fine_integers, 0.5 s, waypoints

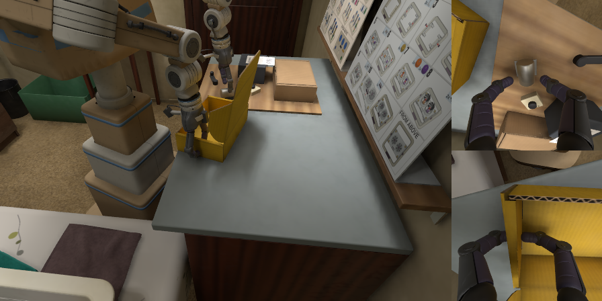R 410 -85 12, 14 1 -99, -9 100 0, 8, tips 0 -26 131, 0 -2 127. L 345 221 61, 10 10 -99, -68 73 1, 46, tips 0 31 146, 0 -31 147. Base. Camera 727 -579 535, -32 67 -67, 90 44 1
41004,-8545,1219,-1329,29985,49,766,0,-2593,13072,0,-167,12731,34474,22142,6132,-10978,28064,849,4615,0,3140,14579,0,-3135,14683,0,0,0

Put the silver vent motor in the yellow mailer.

41047,-8518,1272,-1336,29983,56,4344,0,-3106,13090,0,2780,13052,34405,22165,3403,-10951,28036,799,2922,0,2338,14577,0,-2227,14683,0,1,0
